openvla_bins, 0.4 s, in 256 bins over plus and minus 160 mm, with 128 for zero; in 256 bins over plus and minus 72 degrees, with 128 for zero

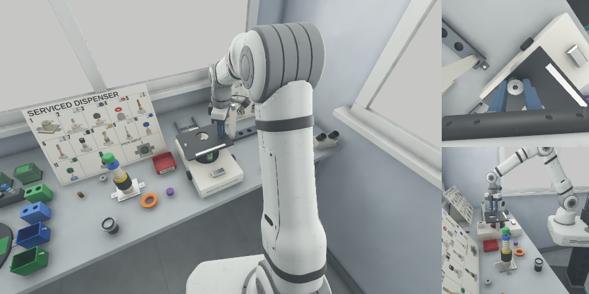R 1 -66 793, 0 70 71, -22 70 -68, 25. Base. Camera 1525, 0 -69 -72

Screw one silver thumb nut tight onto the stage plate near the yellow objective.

129 127 127 128 128 128 96 128 128 128
